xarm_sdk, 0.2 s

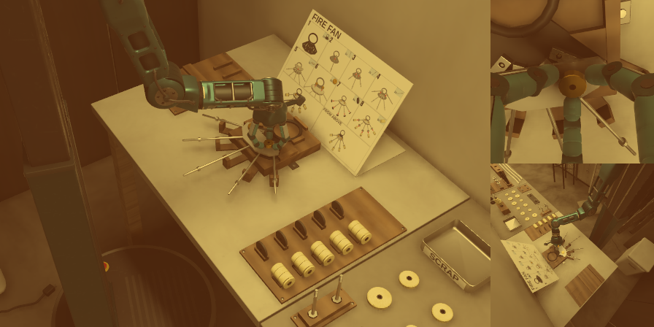R 447 47 68, 0 -1 -100, -37 -93 1, 29, tips 0 -23 152, 20 11 152, -19 11 152. Base. Camera 13 -1200 1324, 20 67 -71, 96 -27 1
arm.set_servo_cartesian([446.6, 47.0, 68.1, 179.7, -0.3, -21.8])
arm.set_gripper_position(167)
arm.move_thumb(0.0, -23.4, 151.6)
arm.move_index(19.7, 11.4, 151.6)
arm.move_middle(-19.4, 11.2, 151.6)
base.move(0.0, 0.0, 0.0)

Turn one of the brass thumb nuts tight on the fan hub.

arm.set_servo_cartesian([447.5, 46.7, 68.0, 179.8, 0.2, 9.7])
arm.set_gripper_position(177)
arm.move_thumb(0.0, -24.0, 152.4)
arm.move_index(20.4, 12.2, 152.3)
arm.move_middle(-20.3, 11.6, 152.6)
base.move(-0.2, 0.0, 0.0)
